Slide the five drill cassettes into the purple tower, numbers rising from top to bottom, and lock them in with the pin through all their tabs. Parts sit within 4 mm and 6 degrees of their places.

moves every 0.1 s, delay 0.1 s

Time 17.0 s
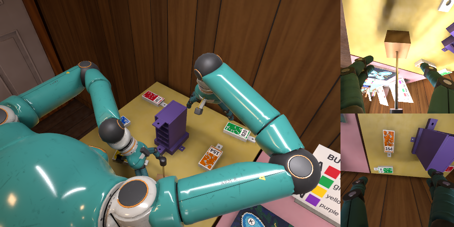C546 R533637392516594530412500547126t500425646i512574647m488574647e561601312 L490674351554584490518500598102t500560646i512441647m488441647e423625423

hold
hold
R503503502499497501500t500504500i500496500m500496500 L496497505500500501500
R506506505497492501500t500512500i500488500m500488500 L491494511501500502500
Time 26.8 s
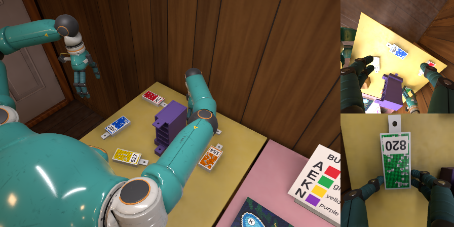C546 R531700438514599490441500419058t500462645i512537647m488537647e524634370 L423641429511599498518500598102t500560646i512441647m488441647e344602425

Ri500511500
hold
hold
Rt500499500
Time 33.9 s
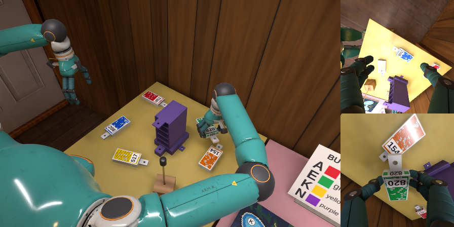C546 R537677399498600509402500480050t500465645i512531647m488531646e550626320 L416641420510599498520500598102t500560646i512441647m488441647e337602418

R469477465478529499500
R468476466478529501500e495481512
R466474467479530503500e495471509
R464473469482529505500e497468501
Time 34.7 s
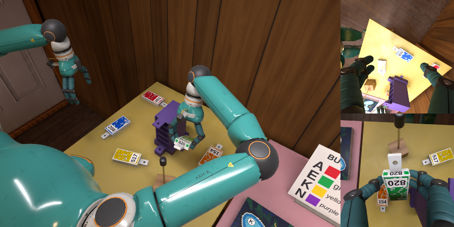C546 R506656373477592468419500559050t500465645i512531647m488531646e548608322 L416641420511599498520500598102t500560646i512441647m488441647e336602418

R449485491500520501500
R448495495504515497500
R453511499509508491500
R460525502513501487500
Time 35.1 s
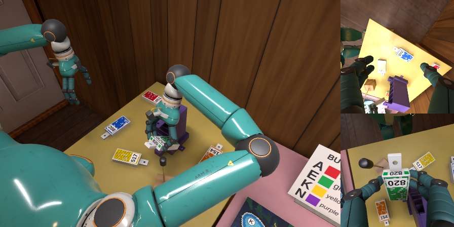C546 R485655371477595479435501576050t500465645i512531647m488531646e546605325 L416641420510599498520500598102t500560646i512441647m488441647e337602418

R469538504515495484500
R477547505517490483500
R484550504518488484500
R489549503518489485500
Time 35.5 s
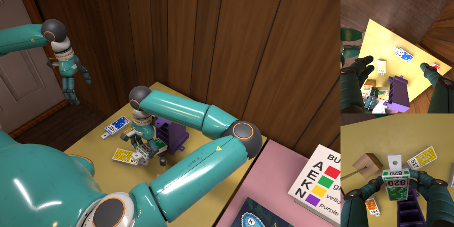C546 R475671373499600498428501569050t500465645i512531647m488531646e541607334 L416641420510599498520500598102t500560646i512441647m488441647e337602418

R493542504516491487500
R496534504514494490500
R499523503510498493500
R501514503506501495500e493507509
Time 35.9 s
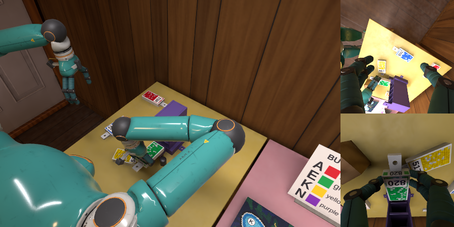C546 R473688375516597521421500561050t500465645i512531647m488531646e535616344 L416641420510599498520500598102t500560646i512441647m488441647e337602418

R501506502
hold
R500500500501500500500
hold
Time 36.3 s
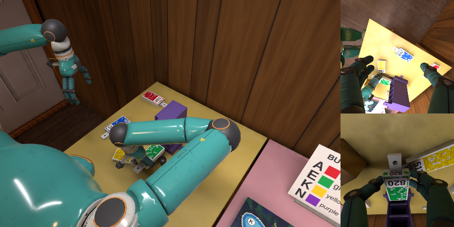C546 R473690376519595524421500562050t500465645i512531647m488531646e533617346 L416641420511599498520500598102t500560646i512441647m488441647e337602418

hold
R502502503
R505504506501501500500
R507503508
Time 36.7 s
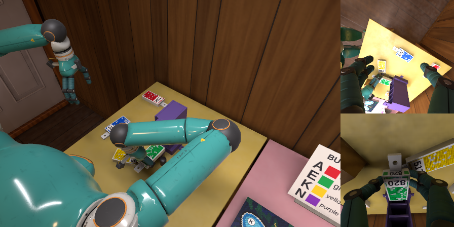C546 R474691376519595525421500562050t500465645i512531647m488531646e534618346 L416641420511599498520500598102t500560646i512441647m488441647e337602418

R508501510
R508500512501500500500
R509500512
R513500516
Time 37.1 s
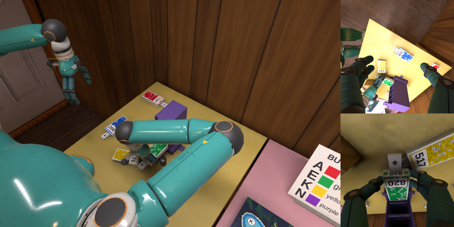C546 R477692381519595526422499562050t500465645i512531647m488531646e535618344 L416641420511599498520500598102t500560646i512441647m488441647e337602418

R516501519
R514501517
R510500513
R506500507
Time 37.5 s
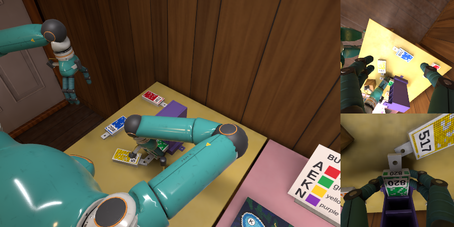C546 R483692389519595526422499562050t500465645i512531647m488531646e537618341 L416641420511599498520500598102t500560646i512441647m488441647e337602418

R502500502
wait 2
R500500500t500515497i500488498m500488498
R500501500t500499500i500499500m500499500
Rt500499500i500501500m500501500
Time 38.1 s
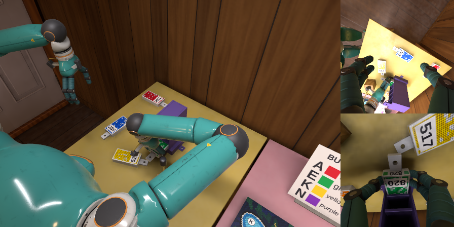C546 R484692389519595526422499562050t500464645i512531647m488532646e538618341 L416641420511599498520500598102t500560646i512441647m488441647e337602418

R499501499t500498500i500503500m500503500
R495500496t500497500i500504500m500504500
R490500491t500493500i500510500m500509500
R483501485t500493500e491500510
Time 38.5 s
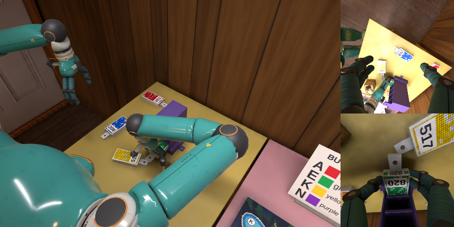C546 R483692388519595526422499562058t500460645i512535647m488535647e537618342 L416641420511599498520500598102t500560646i512441647m488441647e337602418

R477503480500499499500t500497501
R474503480
R474502485t500501500i500501500
R477502498
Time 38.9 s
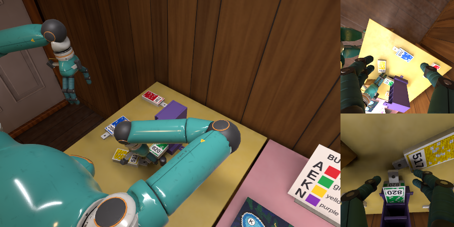C546 R474693381520594526421499562070t500456646i512543647m488542647e533619347 L416641420510599498520500598102t500560646i512441647m488441647e337602418

R481502510
R493502516
R505501518
R512500518500500500500
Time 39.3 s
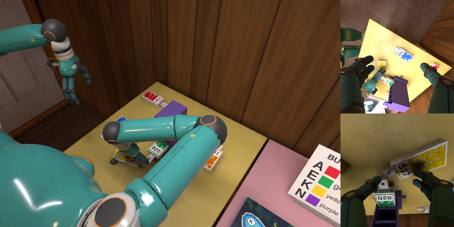C546 R467694383520595526421500562069t500456645i512543647m488542647e527621353 L415641420511599498520500598102t500560646i512441647m488441647e337602418

R515502519
R515503518500500500500
R515504518
R514505516t500500501
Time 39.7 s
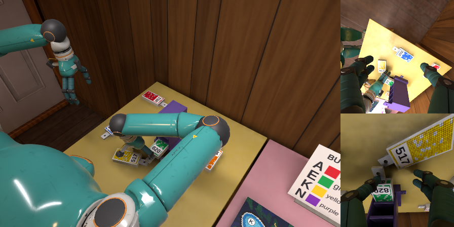C546 R472693390521595525422501562070t500456645i512543647m488542647e528620351 L415641420511599498520500598102t500560646i512441647m488441647e337602418

R513505515
R510506511t500503502
R507507508e504500496
hold
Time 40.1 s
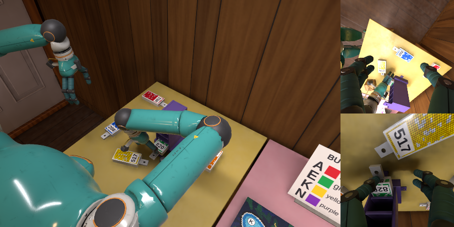C546 R475693395522595524422502563072t500453645i512543647m488542647e529619351 L415641420511599498520500598102t500560646i512441647m488441647e337602418

Rt500505501
Rt500506501
hold
Rt500506501
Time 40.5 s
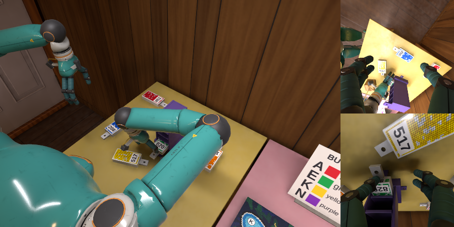C546 R475692395522595523423503563072t500454645i512543647m488542647e528619351 L415641420511599498520500598102t500560646i512441647m488441647e337602418

R504508503t500507501
R502508501
R499508497t500507501
R495508493t500507501
R490507486
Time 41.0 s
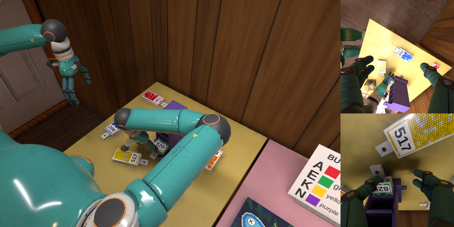C546 R475692394523594525422503563070t500455646i512543647m488542647e528619351 L416641420510599498520500598102t500560646i512441647m488441647e337602418

R485507481t500507500
R484506480
R487503484501500502500t500501500
R497503495
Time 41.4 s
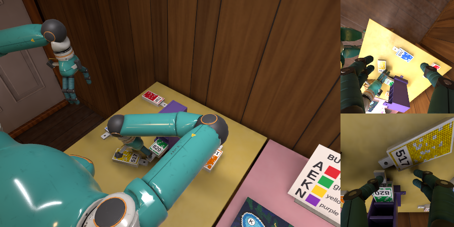C546 R469694388521594525421501562064t500461646i512543647m488542647e527620352 L416641420511599498520500598102t500560646i512441647m488441647e337602418

R506502507t500497500
R512502514t500496500
R516503518t500496500
R516505518t500496500
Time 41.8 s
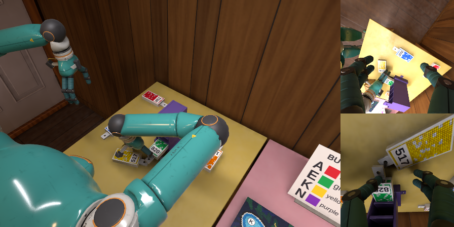C546 R472693390521595524422501563069t500457645i512543647m488542647e528620351 L415641420511599498520500598102t500560646i512441647m488441647e336602418

R516505519
R512506514
R510506510
hold
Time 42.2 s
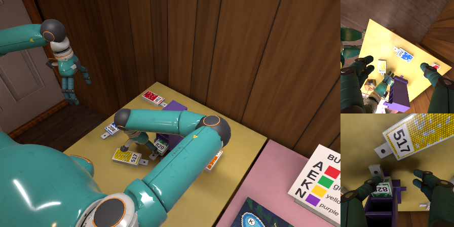C546 R475693394522595524423502563071t500455645i512543647m488542647e529620351 L415641420511599498520500598102t500560646i512441647m488441647e336602418

hold
hold
R506508505t500500502
hold
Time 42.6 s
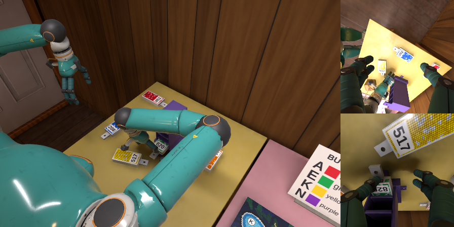C546 R475692395522594524423502563070t500455645i512543647m488542647e528619351 L415641420511599498520500598102t500560646i512441647m488441647e337602418

Rt500501502
R504509501
R502509499
R499508496
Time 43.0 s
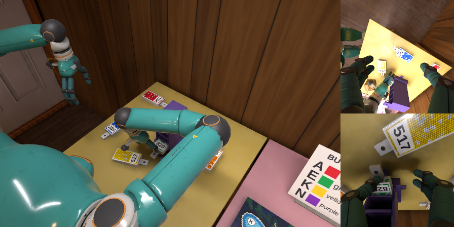C546 R475692395523594524422503563070t500456646i512543647m488542647e528619351 L415641420511599498520500598102t500560646i512441647m488441647e337602418

R496508492e503502498 L501500501
R491508487
R487507482501500503500
R487505481502500502500
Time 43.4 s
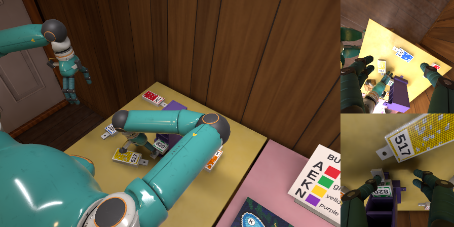C546 R473693392523594525421502562069t500457646i512543647m488542647e528619352 L416641420510599498520500598102t500560646i512441647m488441647e337602418

R488504483
R493503490
R498503498
R505503506t500500499
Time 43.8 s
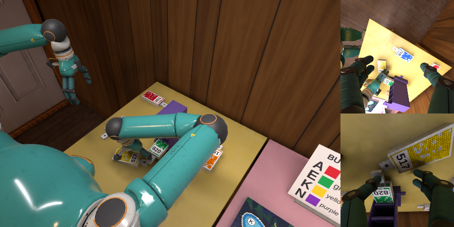C546 R469694387522594527421501562070t500456647i512543647m488542647e527620353 L416641420511599498520500598102t500560646i512441647m488441647e337602418

R510502513
R515503518
R516504518
R515505517t500502501
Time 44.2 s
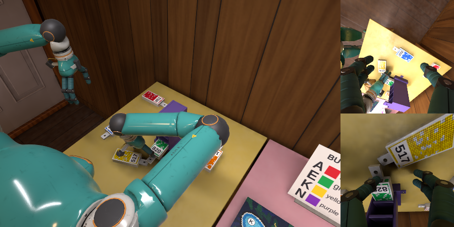C546 R472693391522594525422501563070t500456645i512543647m488542647e528620352 L415640420511599498520500598102t500560646i512441647m488441647e337602418

R513506514
R510507509
R508507507
Rt500499501
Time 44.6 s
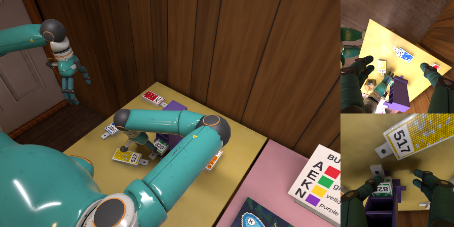C546 R475692395523594525422502563068t500457645i512543647m488542647e528619351 L415641420511599498520500598102t500560646i512441647m488441647e337602418

hold
hold
Rt500499502
hold
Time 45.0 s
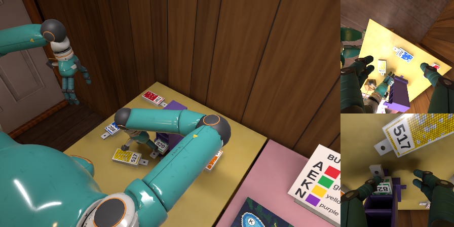C546 R475692396523594525422502563069t500456645i512543647m488542647e529619351 L415641420511599498520500598102t500560646i512441647m488441647e337602418

hold
R503509500
R500509497t500499501
R497509493
R493508488
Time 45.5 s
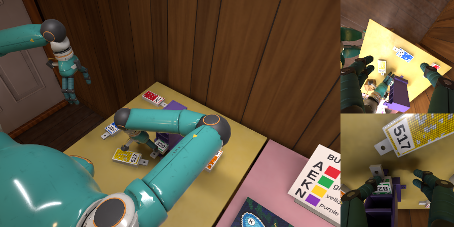C546 R475692395523594526422502562069t500456646i512543647m488542647e528619351 L415641420511599498520500598102t500560646i512441647m488441647e337602418

R489507483e500503500
R486506480
R486504481501500502500
hold
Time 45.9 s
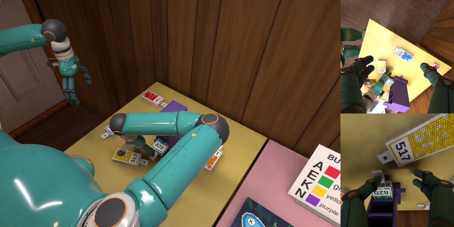C546 R471693389522594527421501562070t500456646i512543647m488542647e527620353 L416641420511599498520500598102t500560646i512441647m488441647e337602418

R501503501t500499500
R508503510
R514503516t500500499
R517504519
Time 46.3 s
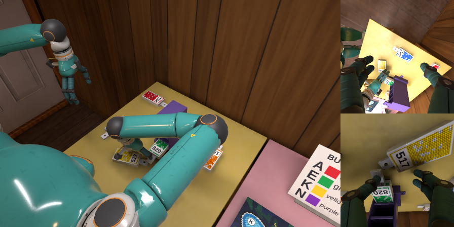C546 R470693388522594527421501562071t500455646i512543647m488542647e527620352 L415640420511599498520500598102t500560646i512441647m488441647e337602418

R516506518
R514506516
R511506511t500499501
R508507507
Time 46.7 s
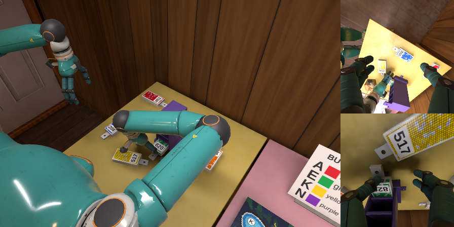C546 R474693394522594525422502563069t500456644i512543647m488542647e528619351 L415641420511599498520500598102t500560646i512441647m488441647e337602418

Rt500499502
hold
hold
R503503500
R501498498502499503500
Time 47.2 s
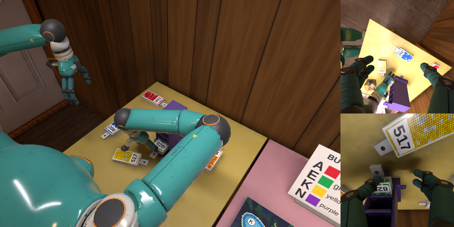C546 R475692395523594525422502563069t500456645i512543647m488542647e529619351 L415641420511599498520500598102t500560646i512441647m488441647e337602418

R497494493502498505500
R493490488503498506500t500498501
R489491485503497506500t500499500
R488496484503497507500t500500499e508498491
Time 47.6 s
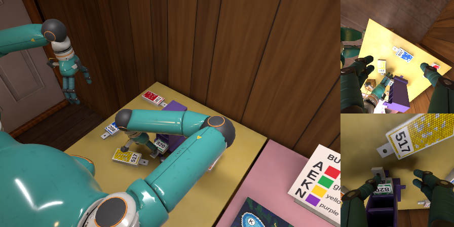C546 R473689392517594528421496561070t500455647i512543647m488542647e532618348 L416641420511599498520500598102t500560646i512441647m488441647e337602418

R490502486503498507500t500501499
R492505488503498505500
R495509493502499503500
R498511498501499502500
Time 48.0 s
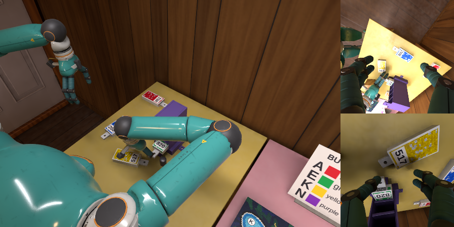C546 R469690387508594533420487558070t500456646i512543647m488542647e534619345 L416641420511599498520500598102t500560646i512441647m488441647e337602418

R500508499
hold
hold
hold
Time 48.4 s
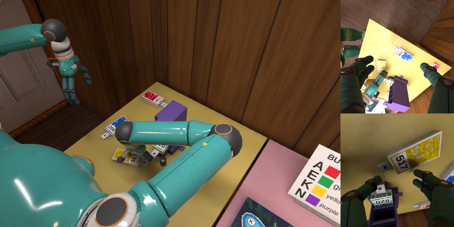C546 R469693386506594534419485557070t500456646i512543647m488542647e535621345 L416641420511599498520500598102t500560646i512441647m488441647e337602418

R501501501
R502502503
R503503504
R504502504
R504501504
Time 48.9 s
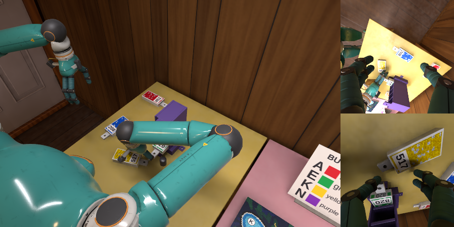C546 R470693387507594533419485557070t500456646i512543647m488542647e535622344 L416641420511599498520500598102t500560646i512441647m488441647e337602418

R504501504
R504500504
R503500505
R503500505
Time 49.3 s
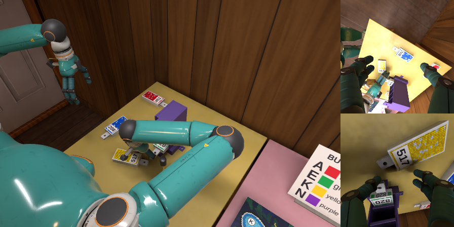C546 R471694389507594533419485557069t500456646i512543647m488542647e536622343 L416641420511599498520500598102t500560646i512441647m488441647e337602418

R503500504
R504500504
R504500505
R504500505
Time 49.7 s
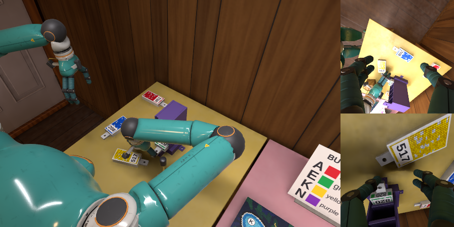C546 R473693391507594533419485557069t500456646i512543647m488542647e537621343 L416641420511599498520500598102t500560646i512441647m488441647e337602418

R503500505
R504500505
R504500504
R504500504
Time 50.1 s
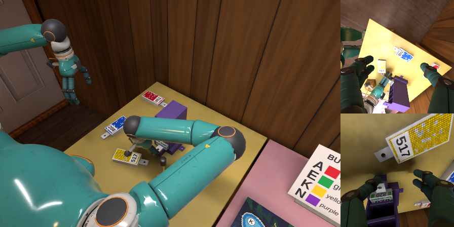C546 R475693393506594533419485557069t500456646i512543647m488542647e537621342 L416641420511599498520500598102t500560646i512441647m488441647e337602418

R503500505
R503500505
R503500504
R503499503
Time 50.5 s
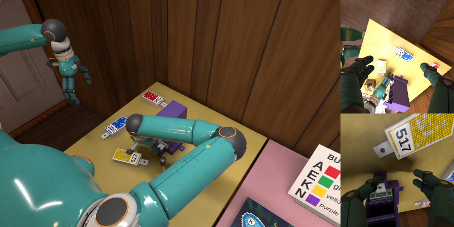C546 R476693395506594533419485557069t500456646i512543647m488542647e537621342 L416641420511599498520500598102t500560646i512441647m488441647e337602418

hold
R500500500500500500500
Rt500499500
hold
hold
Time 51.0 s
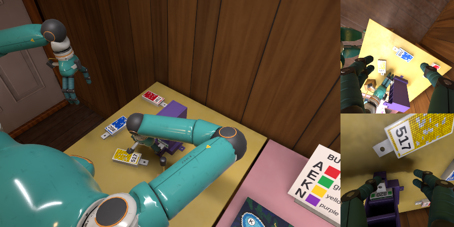C546 R476693395506594533420485558069t500457646i512543647m488542647e537621342 L416641420511599498520500598102t500560646i512441647m488441647e337602418

hold
Rt500499500
Rt500497500i500501500m500502500
R498500497t500488500i500509500m500510500 L496501500500499500500
R494500493500499500500t500487500 L489503500500497500500
R491494487500492499500 L476505501500494501500
R491486483500482498500t500498500 L462507501500491501500
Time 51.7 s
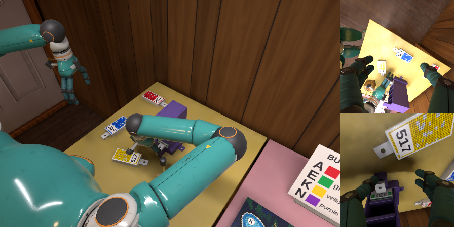C546 R475693393506594533418485556088t500446646i512550647m488550647e537621342 L412642420510599498517500599102t500560646i512441647m488441647e331602415

R494475483500473497500t500502500 L452508501500489501500
R497468484501469496500 L448509501500489501500
R498472487501467497500 L448511501500489501500
R496483491500467497500t500501500 L447514501499489502500
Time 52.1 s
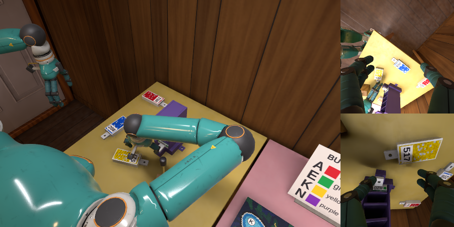C546 R472682386497594535402490519089t500446646i512552647m488552647e542611334 L391645421509600500501500600102t500560646i512441647m488441647e312598398

R492498495500467497500 L448517501499489502500
R488510497500466497500e501501500 L450519502500489501500
R488516499500466498500e498505504 L451522502500489501500
R489517500500465498500 L451523502500489501500e488490460
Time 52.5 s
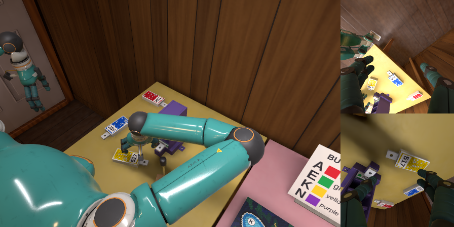C546 R468682384484594530405494470088t500447646i512552647m488552647e543611333 L369653422507600501485500599102t500560646i512441647m488441647e302592376

R492514500500465498500 L456521502500490501500e491493468
R494509501500466497500 L464517502500492501500
R496506500500466497500 L473513501500494501500
R497502500501466498500 L482507500500495501500
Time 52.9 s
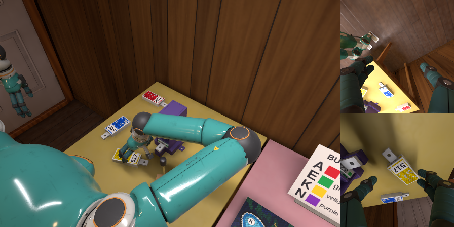C546 R464687383475595520431497427088t500447646i512552647m488552647e541612336 L351662422506600502471500596102t500560646i512441647m488441647e299589364

R499500501502469499500 L491503500
R499499500502475499500 L497501500
R499499500501482499500
R499500500500488500500
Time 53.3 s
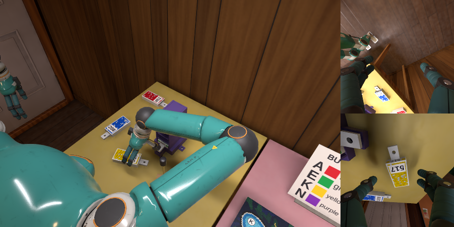C546 R464687383471595511464500407088t500447646i512552647m488552647e541613336 L347663422505600502468500595102t500560646i512441647m488441647e299588363

R499500500500494500500
hold
hold
R501504500t500502500i500499500m500499500
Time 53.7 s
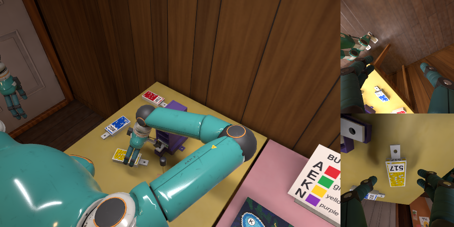C546 R463687383470595508474500403088t500447646i512552647m488552647e540614337 L347663422505600502468500595102t500560646i512441647m488441647e299588363

R502508501t500505500i500496500m500495500
R502513501
R501517501t500504500i500496500m500495500
R501518501i500496500m500495500
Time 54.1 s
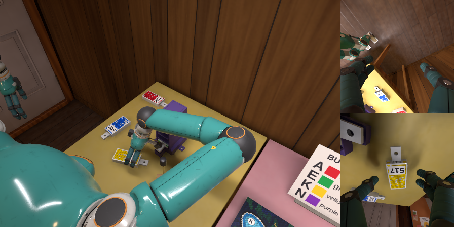C546 R464691384470595508474500403080t500451646i512548647m488548647e540617337 L347663422505600502468500595102t500560646i512441647m488441647e299588363

R501517500i500496500m500495500
R500514500t500502500i500495500m500495500
R500511500t500503500i500495500m500495500
R500507500t500503500i500495500m500495500
